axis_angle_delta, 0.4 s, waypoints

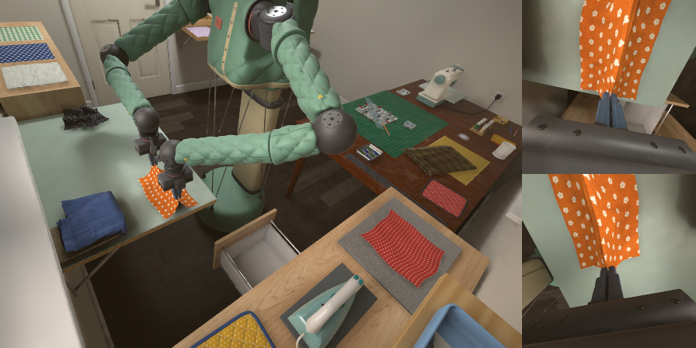R 588 194 877, 0 0 -100, 100 1 0, 2. L 585 407 878, 0 0 -100, -100 -1 0, 2. Base. Camera 837 1038 1663, -53 -50 -69, -78 61 16

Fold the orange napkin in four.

right position: 0.5 -0.3 4.7; rotation: -0.81 0.22 -0.55 0.2; gripper: 0.3
left position: 0.4 -0.3 4.7; rotation: 0.81 0.58 0.09 0.2; gripper: 0.3
base: 0.0 0.0 0.0
